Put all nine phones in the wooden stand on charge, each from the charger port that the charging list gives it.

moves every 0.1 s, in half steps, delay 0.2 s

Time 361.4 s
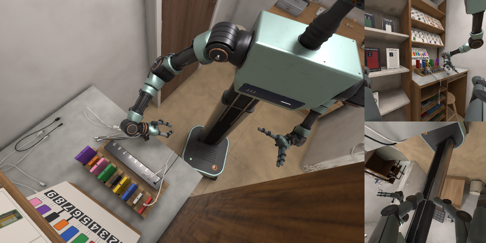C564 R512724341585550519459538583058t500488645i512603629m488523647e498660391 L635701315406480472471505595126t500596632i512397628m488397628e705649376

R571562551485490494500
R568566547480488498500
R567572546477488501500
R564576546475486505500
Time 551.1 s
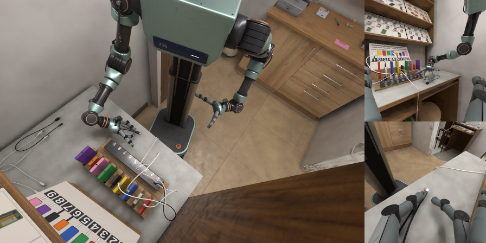C564 R459738342581558500515478404057t500487646i512604628m488520647e442676411 L550701363406480473471505596126t500596632i512397628m488397628e620648424

R504518499
R502514496
R500506497
hold
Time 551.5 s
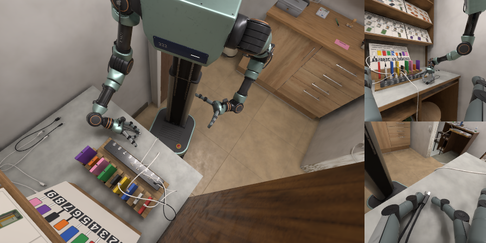C564 R462742343583556498514477404057t500487646i512604628m488520647e443677410 L550701363406480473471505596126t500596632i512397628m488397628e620648424

Rt500501499
Rt500501499
Rm500492500
Rm500485497
Rt500500501m500485496
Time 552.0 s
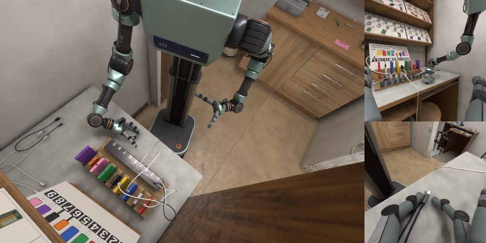C564 R462742342583556498514477404057t500488645i512604628m488520647e444677409 L550701363406480473471505596126t500596632i512397628m488397628e620648424

Rm500489496
Rt500501501m500489495
Rt500502500m500485493
Rt500504499m500483492
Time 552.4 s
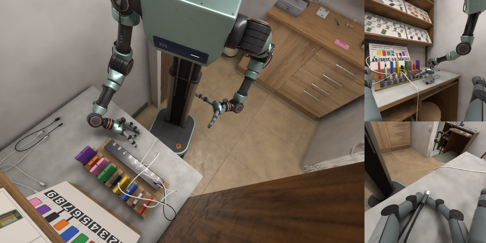C564 R462742342583556498514477404052t500487646i512604628m488508645e444677409 L550701363406480473471505596126t500596632i512397628m488397628e620648424

Rt500507497m500483491
Rt500509495m500483490
Rt500511494m500483490
Rt500511493
